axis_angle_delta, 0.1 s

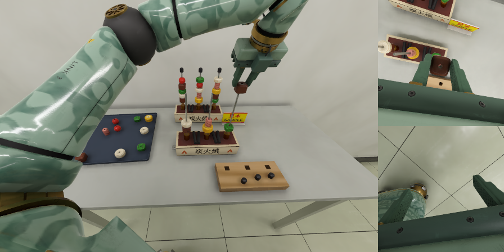R 368 -434 597, 0 0 -100, 0 -100 0, 110. L 604 90 1114, 33 21 -92, 54 -84 0, 33. Base. Head 30 42. Camera 183 41 1277, 64 37 -67, 50 -87 0

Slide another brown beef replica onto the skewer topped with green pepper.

right position: 0.0 0.0 0.0
left position: 0.0 0.1 -0.8; rotation: 0.20 -0.98 0.02 0.1; gripper: 2.8
base: 0.0 0.0 0.0
